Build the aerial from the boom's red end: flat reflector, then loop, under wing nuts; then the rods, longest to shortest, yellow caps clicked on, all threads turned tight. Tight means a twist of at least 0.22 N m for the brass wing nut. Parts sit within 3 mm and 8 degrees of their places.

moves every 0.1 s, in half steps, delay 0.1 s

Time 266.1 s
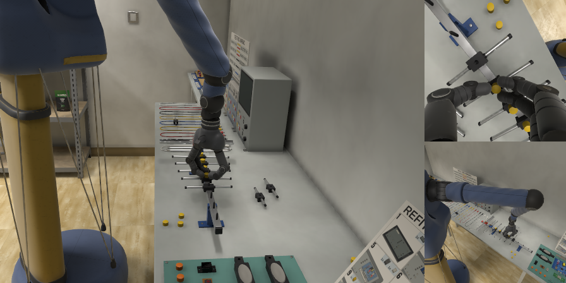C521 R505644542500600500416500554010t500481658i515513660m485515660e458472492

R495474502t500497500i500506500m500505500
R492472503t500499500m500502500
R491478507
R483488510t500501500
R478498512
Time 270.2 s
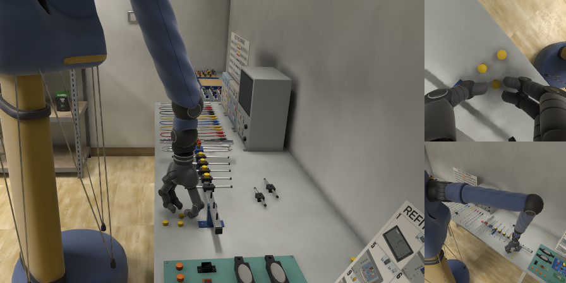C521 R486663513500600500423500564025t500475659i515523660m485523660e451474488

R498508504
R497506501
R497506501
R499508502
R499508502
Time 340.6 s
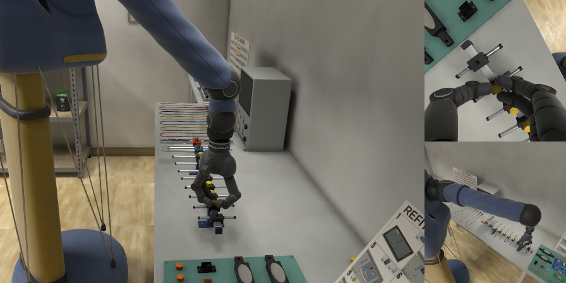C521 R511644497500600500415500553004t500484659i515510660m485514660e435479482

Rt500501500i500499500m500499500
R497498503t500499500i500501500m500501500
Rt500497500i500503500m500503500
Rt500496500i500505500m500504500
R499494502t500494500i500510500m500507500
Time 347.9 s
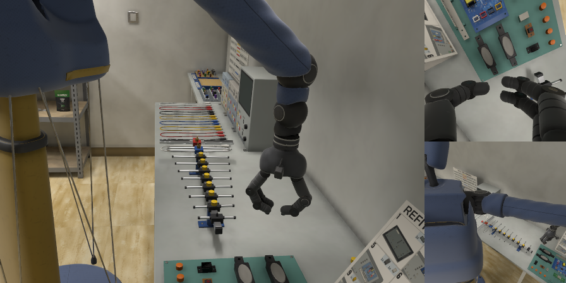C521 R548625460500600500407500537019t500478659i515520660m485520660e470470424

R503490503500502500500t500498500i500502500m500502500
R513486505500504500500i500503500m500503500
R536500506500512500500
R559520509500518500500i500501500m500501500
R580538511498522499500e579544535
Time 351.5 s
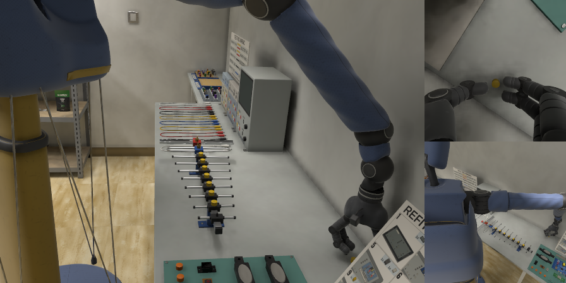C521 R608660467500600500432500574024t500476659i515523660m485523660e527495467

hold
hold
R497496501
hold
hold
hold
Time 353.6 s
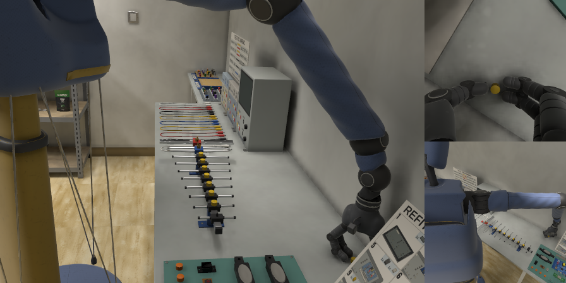C521 R608666467500600500432500574024t500476659i515523660m485523660e530497472

hold
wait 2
Rt500505500i500495500m500495500
hold
Ri500495500m500495500
Rt500503500i500495500m500495500
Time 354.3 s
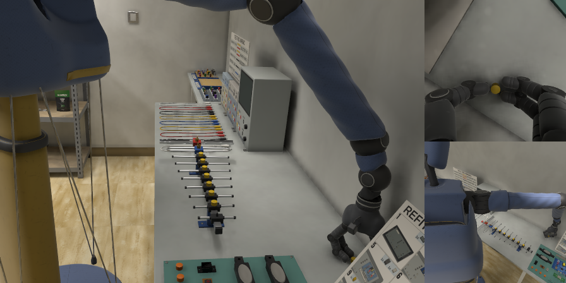C521 R609667468500600500432500574018t500479658i515520660m485519660e530497472

Rt500503500i500495500m500495500
Rt500503500i500495500m500495500
Rt500504500i500495500m500495500
Rt500499500i500495500m500501500
Ri500495500
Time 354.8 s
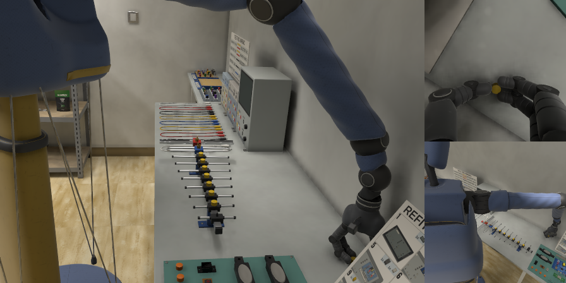C521 R609666468500600500432500574007t500483659i515512660m485514661e530497472

Rt500501499i500500499m500498499
Rt500504499i500500499m500496499
Rt500504499i500500499
R498492499
R496484500
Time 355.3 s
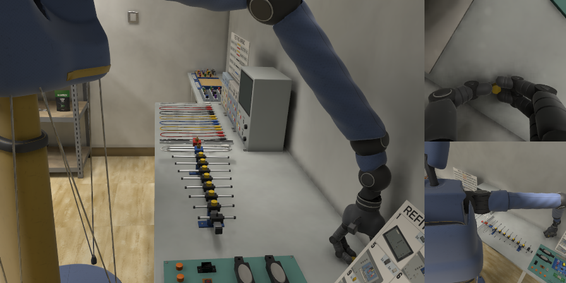C521 R609667468500600500432500574006t500483659i515510660m485514660e530497472

R491474501i500498499m500496498
R473462502500498500500
R452454506500494500500
R429452510500492500500t500503499
R408456514500492500500m500495498e450464443
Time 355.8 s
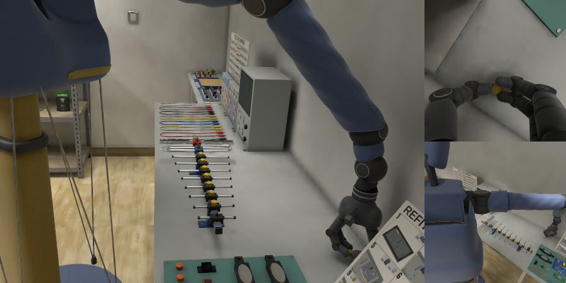C521 R604659468500600500431500572005t500483659i515509659m485514661e523493463

R392462516500492500500t500504498
R383466517502490501500
R380468518501490503500m500495497
R378468517501490503500
R381468520502490501500e443470459
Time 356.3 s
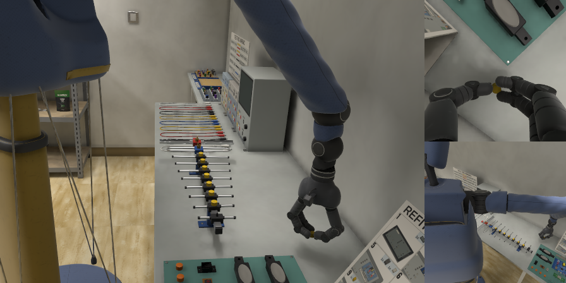C521 R575649472501600499424502566004t500484658i515509659m485514661e505481444

R378468519501492503500e441472460
R379468520503492503500e440472462
R380468518503490503500e444468468
R380468518501490503500e448468474
R382468519501492503500e447468476
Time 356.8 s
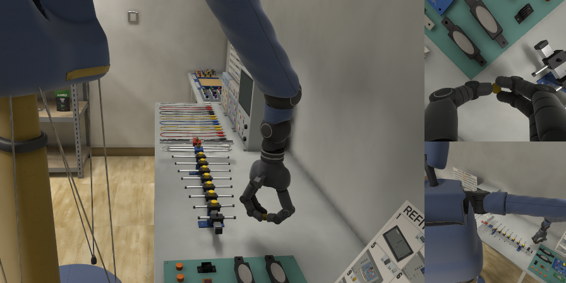C521 R542641477501600499419501558004t500484658i515509659m485514661e486470432

R387472518502494501500e450472479
R400480517502496501500e457478483
R430498512e482496492
R465512507e506508502
R487512501e511510505
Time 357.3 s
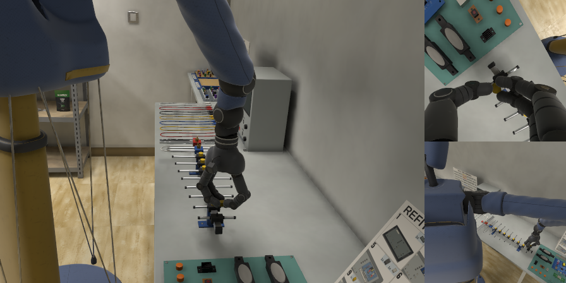C521 R514635482502600500416501554004t500484658i515509659m485514661e473463427

R497502501499500502500e504506500
hold
Rt500503499i500499500m500494496
R498498504
R500502504
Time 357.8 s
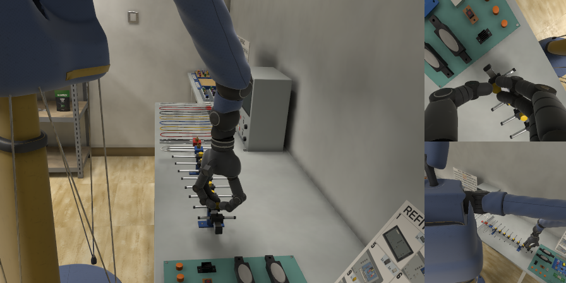C521 R513637482501600500416501554004t500484658i515509659m485513661e473464427

R500508504
R498510504
R498508504
R498506504
R498506504
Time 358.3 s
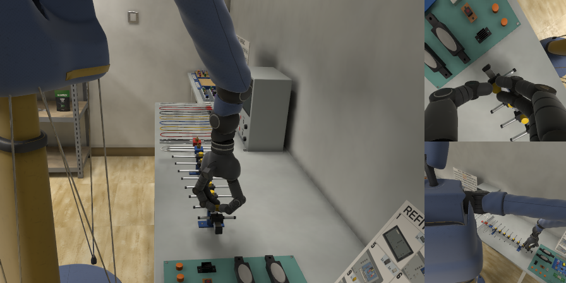C521 R513639482500600500416500554004t500484658i515509660m485513660e475465428

R499508502
R499508502
R499508502
R499508502
R499508502
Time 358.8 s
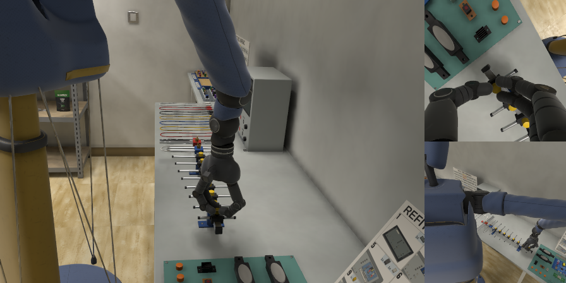C521 R513642482500600500416500554004t500484658i515509660m485513660e477466428

R499508502
R499494502
hold
R497494501
hold
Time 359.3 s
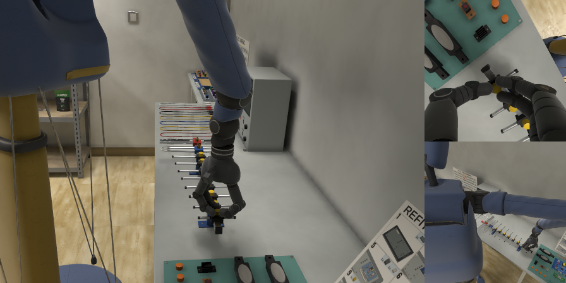C521 R513643482500600500416500554004t500484658i515509660m485514660e478467429

hold
hold
R500500500
R498504499
R498508499
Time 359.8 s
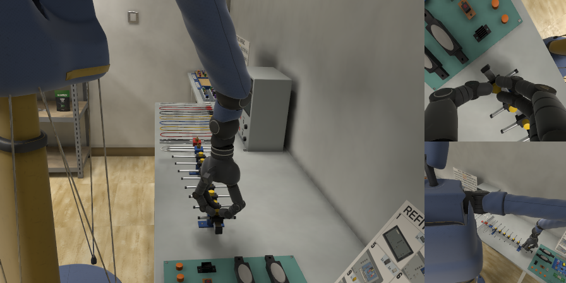C521 R513643482500600500416500554004t500484658i515509660m485514660e478467429

R498508499
R498508499
R499498502
R498494499
hold
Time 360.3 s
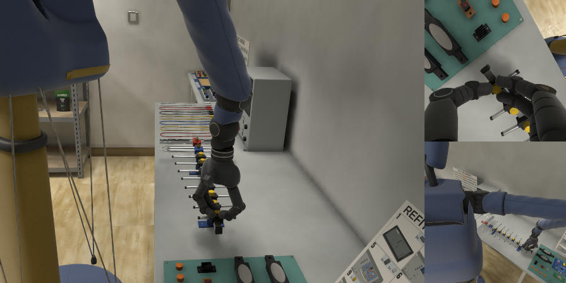C521 R513644482500600500416500554004t500484659i515509660m485513659e479467429

R497498501
hold
hold
R496498500i500499500m500496498
Rt500501499m500498499
Rt500499500i500501500m500501500
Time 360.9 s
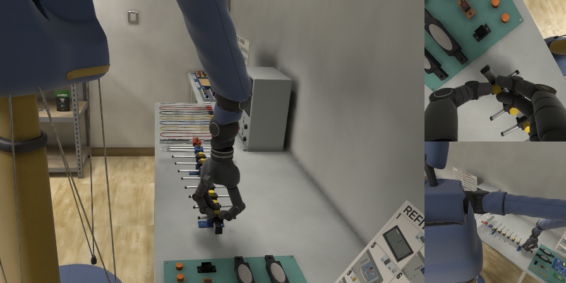C521 R513644482500600500416501554004t500484659i515509660m485513659e479467429

Rt500498500i500502500m500502500
Rt500497500i500504500m500503500
R497494501t500496500i500505500m500504500
R497484501t500495500i500509500m500507500
R497474503t500498499
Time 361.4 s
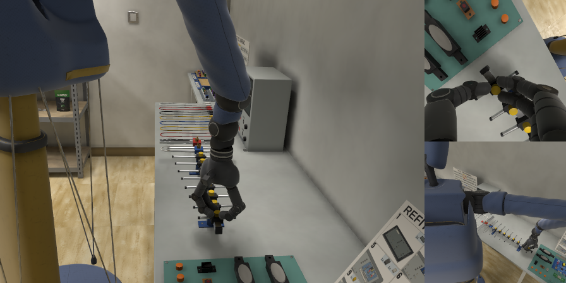C521 R512644482500600500416500554012t500480659i515513660m485516659e479467429

R493474506m500502500
R490480509m500500501
R486488514i500501500
R481496514e497504497
R485506511t500500501
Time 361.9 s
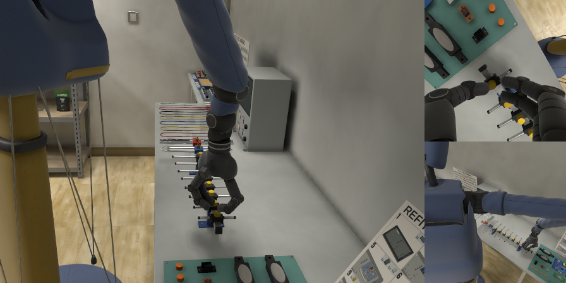C521 R510639484500600500416501554020t500478658i515520660m485521660e476464428

R491510507
R496516505
R498520504
R498520504
R497522501
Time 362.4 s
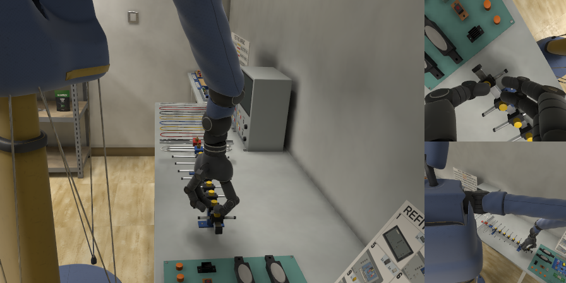C521 R508642485501600500416501554017t500480656i515520660m485520660e478466429

Rt500496505
Rt500494508
R497514501t500493509
Rt500491510
R497512501t500485511i500505500m500505500
R497504501t500476509i500514500m500514500
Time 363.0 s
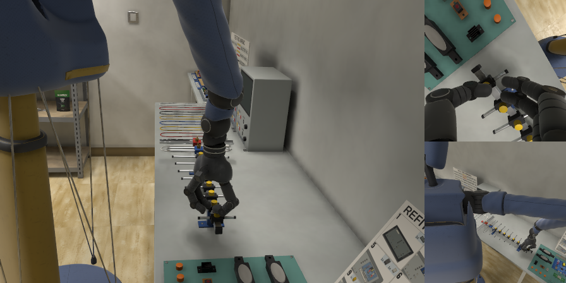C521 R508643485502600499416502554015t500482653i515521660m485521660e479466429

R496490500t500464517i500521512m500521512e494500498
R494468498t500455521i500520517m500520517e474486489
R488446497t500461517m500512513e463472489
R477426497501500503500t500486507i500504505m500504505e451454488
R470404500t500510501e433438485
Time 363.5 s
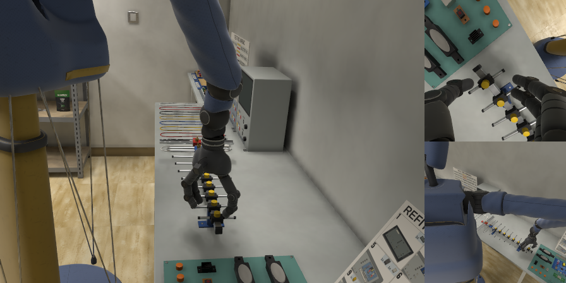C521 R507636484501600499416501554084t500439675i515545676m485545676e473462427

R468394500t500517499e427430489
R468394500e427428494
R470402500t500506499e430434497
R472418499
R483456499
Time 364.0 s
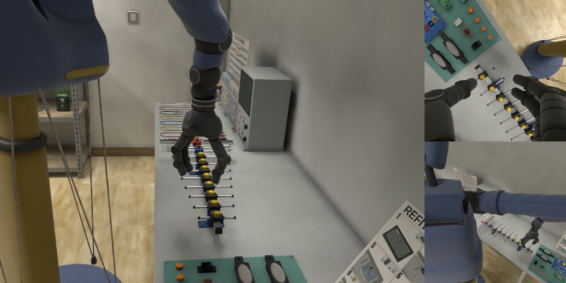C521 R497607484501600500416501554071t500452675i515545676m485545677e449440425

R491490501t500501500
hold
hold
hold
hold
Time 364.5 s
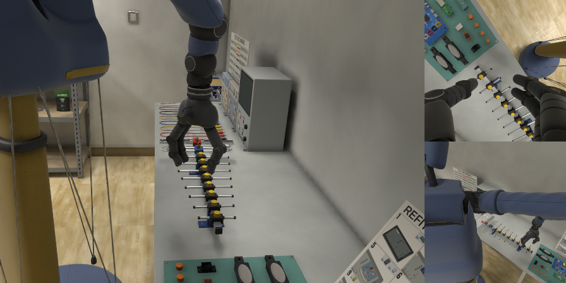C521 R496604483500600500416500554070t500453675i515545676m485545677e448439425

hold
hold
R500498504
hold
R500498504
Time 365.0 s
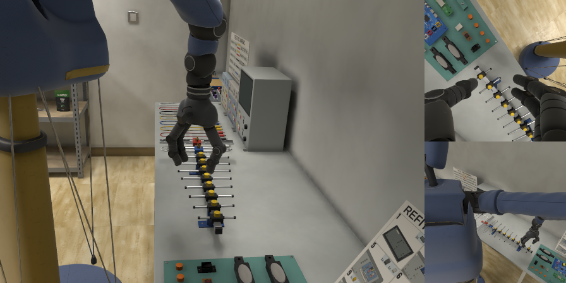C521 R496604483500600500416500554070t500453675i515545676m485545677e448439425

hold
hold
hold
hold
hold
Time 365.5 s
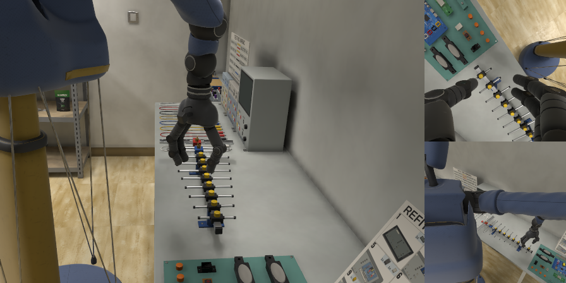C521 R496604483500600500416500554070t500453675i515545676m485545677e448439425

hold
hold
hold
hold
hold
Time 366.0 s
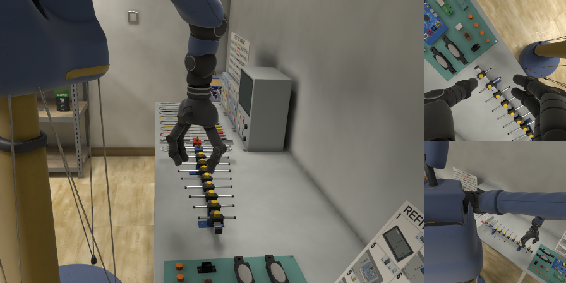C521 R496604483500600500416500554070t500453675i515545676m485545677e448439425

done
